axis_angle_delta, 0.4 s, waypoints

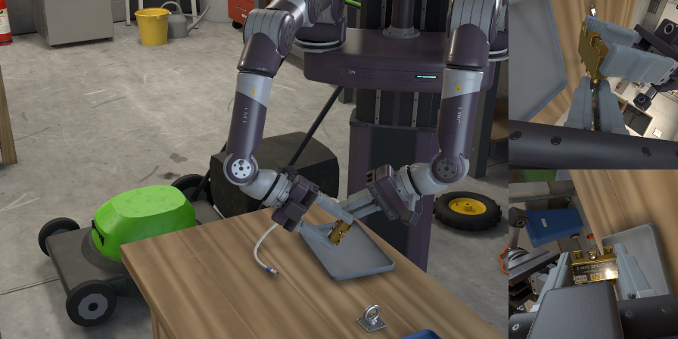R 522 -73 105, -3 85 -53, 16 -52 -84, 54. L 471 -64 121, 0 -85 -52, 17 -52 84, 10. Camera 1724 68 818, -87 -22 -43, -24 97 -2

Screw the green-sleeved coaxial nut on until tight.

right position: 0.1 0.1 0.0; rotation: -0.41 -0.87 -0.27 0.5; gripper: 4.4
left position: 0.0 -0.3 0.2; rotation: 0.95 0.33 -0.01 25.6; gripper: 0.0
